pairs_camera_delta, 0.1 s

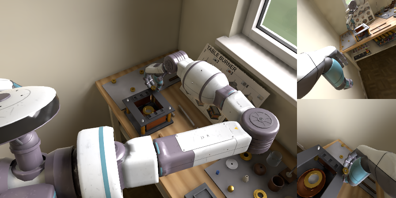R 28 -65 1345, 1 66 75, -68 -55 49, 27, tips 21 34 153, 34 82 154, 9 82 154. L -576 26 1108, 0 66 75, -75 50 -43, 58, tips 21 -19 153, 30 -97 154, 6 -97 155. Base. Camera 1100, 0 -66 -75

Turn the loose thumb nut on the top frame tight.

R: position x=+0 y=-1 z=+0 rotation rx=-0.3 ry=-12.8 rz=-13.6 grip=+1 thumb thumb_x=+0 thumb_y=+0 thumb_z=+0 index index_x=+0 index_y=-1 index_z=+0 middle middle_x=+0 middle_y=+0 middle_z=+0 | L: position x=+0 y=+0 z=+0 grip=-1 thumb thumb_x=+0 thumb_y=+0 thumb_z=+0 index index_x=+1 index_y=+0 index_z=+0 middle middle_x=+0 middle_y=+0 middle_z=-1 | base forward=+0 left=+0 turn_left=+0.0
